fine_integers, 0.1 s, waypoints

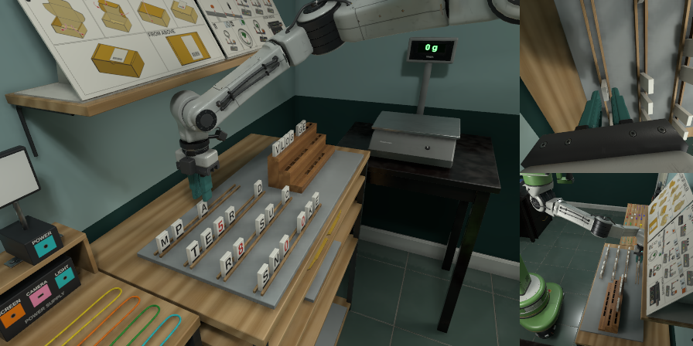R 929 15 80, 0 0 -100, -99 12 0, 21. Base. Camera 511 657 520, 33 -83 -46, -94 -35 -4
92904,1499,8003,20758,-23529,1,2094,0,0,0

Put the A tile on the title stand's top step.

93251,1701,8044,20799,-23548,4,2094,17,-36,3
